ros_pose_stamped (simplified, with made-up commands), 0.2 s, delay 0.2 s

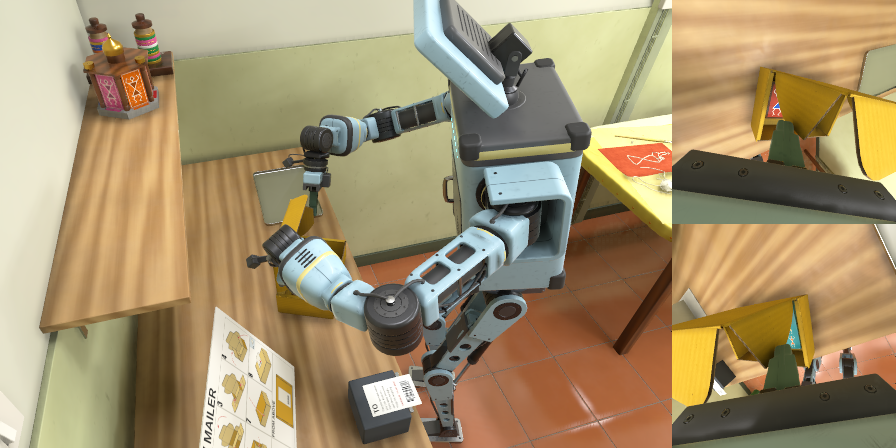R 466 -46 172, 3 42 -91, -4 -90 -42, 0. L 475 199 172, -2 -43 -90, -4 -90 43, 0. Base. Camera 297 1010 1095, 7 -74 -67, -100 -9 0
right_pose: {position: {x: 0.4664, y: -0.0457, z: 0.1718}, orientation: {x: -0.976, y: 0.022, z: -0.008, w: 0.217}}
right_gripper: {position: 0.0000}
left_pose: {position: {x: 0.4751, y: 0.1986, z: 0.1720}, orientation: {x: 0.975, y: -0.022, z: -0.004, w: 0.219}}
left_gripper: {position: 0.0000}
base: {forward: 0.0000, left: 0.0000, turn_left: 0.000}

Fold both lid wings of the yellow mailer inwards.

right_pose: {position: {x: 0.4698, y: -0.1051, z: 0.1835}, orientation: {x: -0.976, y: 0.022, z: -0.009, w: 0.218}}
left_pose: {position: {x: 0.4855, y: 0.2573, z: 0.1847}, orientation: {x: 0.975, y: -0.022, z: -0.004, w: 0.219}}
